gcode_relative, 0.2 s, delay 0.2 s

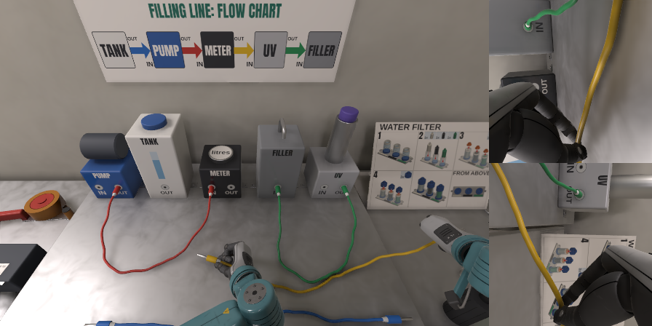R 430 -489 101, 27 -68 -68, 94 33 4, 0, tips 14 37 125, 16 56 127, 7 44 66. L 407 63 22, 25 68 -68, -95 31 -5, 0, tips 14 -38 124, 16 -57 126, 6 -44 69. Base. Head 0 41. Camera 137 0 599, 75 0 -66, 0 -100 0

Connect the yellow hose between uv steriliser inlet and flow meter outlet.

T1 G91 G1 X11.6 Y27.6 Z0.7 A0.3 B0.7 C8.0 S0.4
T2 G91 G1 X14.7 Y-0.8 Z14.3 A-0.6 B1.0 C-8.0 S0.0
T2 M100 (thumb) 0.1 -1.9 -0.6
T2 M100 (index) 0.2 1.8 -0.6
